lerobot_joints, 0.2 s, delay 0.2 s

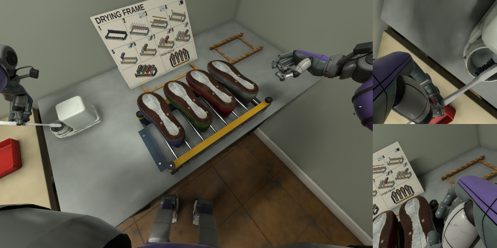R joints 52 53 -21 79 107 -62 7, 544 -261 192, -13 81 -57, 99 12 -5, 13, tips 17 27 107, 17 67 108, 6 44 74, -10 40 66. L joints 66 66 -48 51 51 -101 5, 300 623 105, -88 -5 -48, -38 -55 75, 0, tips 15 -38 124, 20 -52 125, 3 -52 124, -13 -52 121. Torso joints 468. Base. Head 6 63. Camera 131 6 536, 45 5 -89, 10 -100 0
{"right_j1.pos": 52.3, "right_j2.pos": 52.5, "right_j3.pos": -21.5, "right_j4.pos": 78.6, "right_j5.pos": 107.1, "right_j6.pos": -61.6, "right_j7.pos": 7.0, "right_grip.pos": 13, "right_thumb_x.pos": 17.1, "right_thumb_y.pos": 27.4, "right_thumb_z.pos": 106.6, "right_index_x.pos": 17.4, "right_index_y.pos": 66.6, "right_index_z.pos": 107.9, "right_middle_x.pos": 6.4, "right_middle_y.pos": 43.8, "right_middle_z.pos": 74.3, "right_ring_x.pos": -10.0, "right_ring_y.pos": 40.3, "right_ring_z.pos": 66.1, "left_j1.pos": 66.4, "left_j2.pos": 65.7, "left_j3.pos": -48.2, "left_j4.pos": 51.4, "left_j5.pos": 51.1, "left_j6.pos": -100.6, "left_j7.pos": 5.4, "left_grip.pos": 0, "left_thumb_x.pos": 14.8, "left_thumb_y.pos": -37.9, "left_thumb_z.pos": 123.8, "left_index_x.pos": 20.3, "left_index_y.pos": -52.4, "left_index_z.pos": 125.0, "left_middle_x.pos": 3.1, "left_middle_y.pos": -52.2, "left_middle_z.pos": 124.3, "left_ring_x.pos": -12.7, "left_ring_y.pos": -51.8, "left_ring_z.pos": 120.7, "t1.pos": 468.1, "forward.pos": 0.0, "left.pos": 0.0, "turn_left.pos": 0.0, "pan.pos": 5.7, "tilt.pos": 63.0}

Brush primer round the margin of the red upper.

{"right_j1.pos": 52.2, "right_j2.pos": 52.5, "right_j3.pos": -21.5, "right_j4.pos": 78.6, "right_j5.pos": 107.1, "right_j6.pos": -61.6, "right_j7.pos": 7.0, "right_grip.pos": 13, "right_thumb_x.pos": 17.1, "right_thumb_y.pos": 27.5, "right_thumb_z.pos": 106.6, "right_index_x.pos": 17.4, "right_index_y.pos": 66.6, "right_index_z.pos": 107.9, "right_middle_x.pos": 6.4, "right_middle_y.pos": 43.8, "right_middle_z.pos": 74.4, "right_ring_x.pos": -10.0, "right_ring_y.pos": 40.3, "right_ring_z.pos": 66.2, "left_j1.pos": 67.9, "left_j2.pos": 67.8, "left_j3.pos": -47.4, "left_j4.pos": 54.1, "left_j5.pos": 51.1, "left_j6.pos": -103.8, "left_j7.pos": 4.6, "left_grip.pos": 0, "left_thumb_x.pos": 18.3, "left_thumb_y.pos": -73.9, "left_thumb_z.pos": 104.8, "left_index_x.pos": 19.3, "left_index_y.pos": -28.4, "left_index_z.pos": 112.0, "left_middle_x.pos": 4.3, "left_middle_y.pos": -44.4, "left_middle_z.pos": 120.2, "left_ring_x.pos": -12.0, "left_ring_y.pos": -48.9, "left_ring_z.pos": 119.4, "t1.pos": 468.1, "forward.pos": 0.0, "left.pos": -0.1, "turn_left.pos": 0.0, "pan.pos": 5.7, "tilt.pos": 62.9}
